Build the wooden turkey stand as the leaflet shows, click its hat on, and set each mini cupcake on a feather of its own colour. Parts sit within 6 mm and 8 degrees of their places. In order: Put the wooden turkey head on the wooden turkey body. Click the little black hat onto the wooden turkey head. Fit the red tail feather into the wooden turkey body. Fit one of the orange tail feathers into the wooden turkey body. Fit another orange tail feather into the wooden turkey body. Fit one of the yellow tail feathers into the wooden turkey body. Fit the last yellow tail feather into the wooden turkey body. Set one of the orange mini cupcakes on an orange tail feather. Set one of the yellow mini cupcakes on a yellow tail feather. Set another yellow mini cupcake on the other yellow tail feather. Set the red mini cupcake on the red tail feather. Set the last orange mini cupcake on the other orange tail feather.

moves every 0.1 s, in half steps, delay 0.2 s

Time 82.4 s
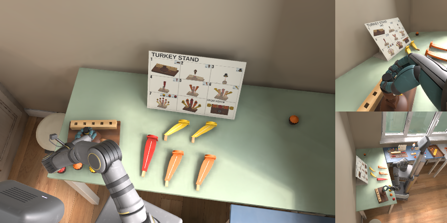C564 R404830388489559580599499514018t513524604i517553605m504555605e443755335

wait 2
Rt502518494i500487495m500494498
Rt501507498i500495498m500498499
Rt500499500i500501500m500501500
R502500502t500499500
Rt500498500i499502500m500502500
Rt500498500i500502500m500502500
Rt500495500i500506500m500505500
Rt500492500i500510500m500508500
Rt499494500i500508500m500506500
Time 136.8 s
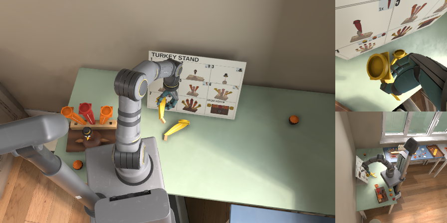C564 R481832420434566464571570498023t513521604i517557605m503556605e464729384

R399498526510460531500
R394500524510460531500
R392504525510460531500
R388508523510460531500
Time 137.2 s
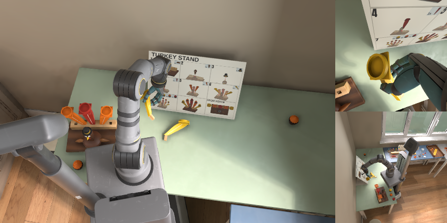C564 R462831424434556450554582520023t513521604i517557605m503556605e462729385

R384512524512460531500
R378514526514460530500
R374518525514460528500
R370520525514460528500
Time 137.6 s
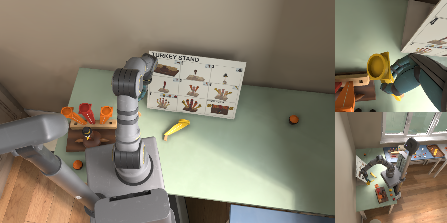C564 R443833427438549439533587536023t513521604i517557605m503556605e460732388

R368522524512460529500
R368522522512460529500
R369522518512460527500
R371518513510458527500
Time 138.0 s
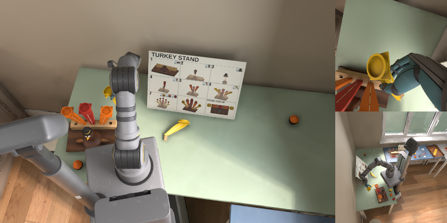C564 R425836431445544430513588545023t513521604i517557605m503556605e457738394

R372516511509456525500
R376514507507454523500
R379512502507454521500
R386508495505454520500
